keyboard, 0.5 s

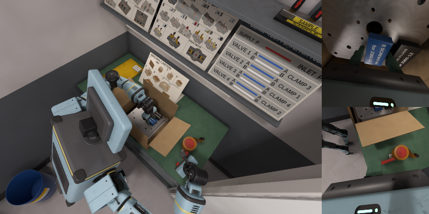R 205 901 173, -21 84 51, 73 -22 65, 0. L 46 1083 493, 19 97 -15, 64 -1 77, 60. Base. Camera 2038, 10 87 49, 99 -11 0

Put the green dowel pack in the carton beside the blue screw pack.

L> a46 r58 w39 j1
